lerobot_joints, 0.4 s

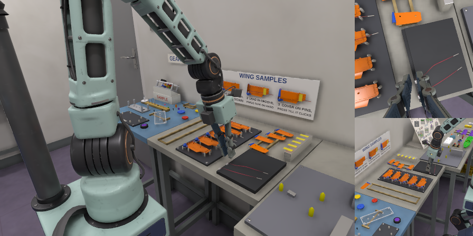R joints -51 0 -54 137 -12 30 5, 390 -52 49, 23 -11 -97, 0 -99 12, 13. Torso joints 206. Base. Camera -116 -423 423, 59 71 -38, 75 -66 -7
{"j1.pos": -50.5, "j2.pos": -0.2, "j3.pos": -54.3, "j4.pos": 137.1, "j5.pos": -11.6, "j6.pos": 29.9, "j7.pos": 5.0, "grip.pos": 9, "t1.pos": 205.9, "forward.pos": 0.0, "left.pos": 0.0, "turn_left.pos": 0.0}

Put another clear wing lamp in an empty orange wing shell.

{"j1.pos": -53.5, "j2.pos": 2.2, "j3.pos": -52.2, "j4.pos": 137.9, "j5.pos": -21.9, "j6.pos": 29.8, "j7.pos": 19.7, "grip.pos": 9, "t1.pos": 205.9, "forward.pos": 0.0, "left.pos": -0.1, "turn_left.pos": 0.0}
